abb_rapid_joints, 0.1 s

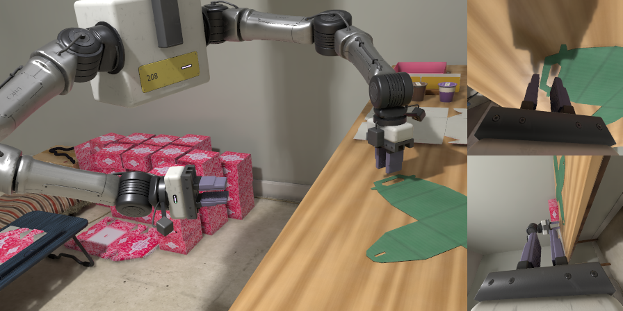R joints 51 70 -89 119 -80 -29 54, 492 -245 869, 80 60 0, -1 0 -100, 20. L joints 86 17 -105 59 95 -74 108, 661 125 819, 0 0 -100, 91 -41 0, 23. Torso joints 253. Base. Camera 1110 -820 1282, -65 66 -38, 73 67 -10
T_ROB_R: MoveAbsJ [51.5,69.7,-88.7,118.7,-80.3,-28.7,54.1], vmax, fine, tool0;
T_ROB_R: g_MoveTo 19.7;
T_ROB_L: MoveAbsJ [86.0,16.6,-104.7,58.7,95.1,-74.4,107.8], vmax, fine, tool0;
T_ROB_L: g_MoveTo 22.8;
Set_torso [252.8];
Set_base [0.0,0.0,0.0];

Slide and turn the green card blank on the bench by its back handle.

T_ROB_L: MoveAbsJ [84.3,16.1,-104.7,57.4,94.3,-73.2,107.0], vmax, fine, tool0;
